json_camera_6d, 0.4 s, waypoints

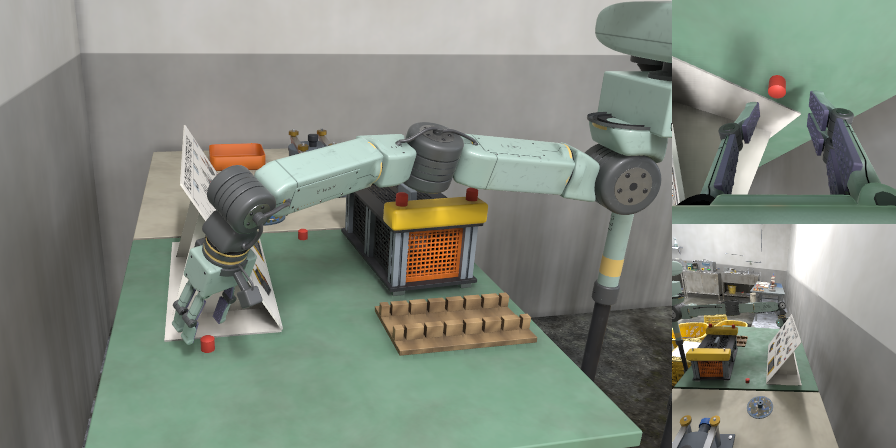R -205 147 983, -33 73 60, -70 24 -67, 54. Base. Camera 549, 2 -94 -35
{"arm": {"position": [-0.205, 0.147, 0.983], "rotation": [0.634, 0.641, -0.432, -0.699, 0.237, -0.675], "gripper": 0.054}, "base": [0.000, 0.000, 0.000]}

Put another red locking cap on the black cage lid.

{"arm": {"position": [-0.205, 0.175, 0.994], "rotation": [0.637, 0.641, -0.429, -0.696, 0.238, -0.677], "gripper": 0.054}, "base": [0.000, 0.000, 0.000]}
